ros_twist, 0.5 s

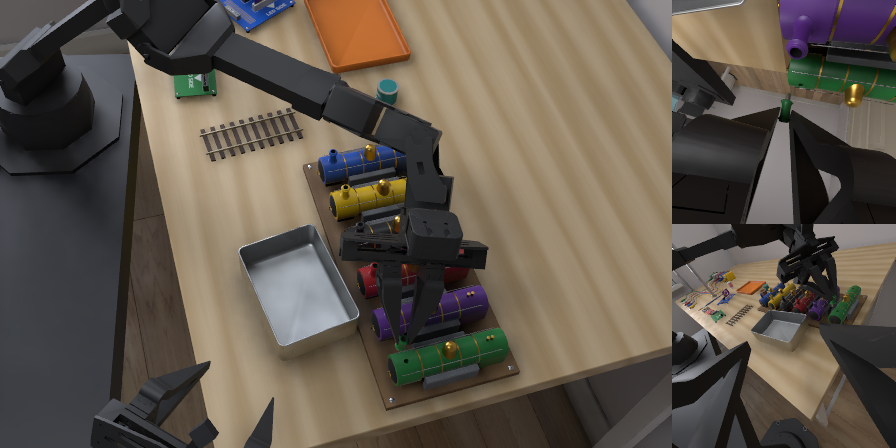R 334 -54 167, 49 79 -36, 83 -55 -6, 66. L 510 29 94, -11 -74 -66, 99 -8 -8, 10. Camera 373 -317 836, 9 55 -83, 100 -9 5

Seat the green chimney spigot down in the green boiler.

right_twist: {linear: {x: 0.000, y: 0.000, z: 0.000}, angular: {x: 0.00, y: 0.00, z: 0.00}}
right_gripper: {position: 0.066}
left_twist: {linear: {x: 0.015, y: -0.012, z: -0.020}, angular: {x: -0.03, y: -0.17, z: -0.16}}
left_gripper: {position: 0.006}
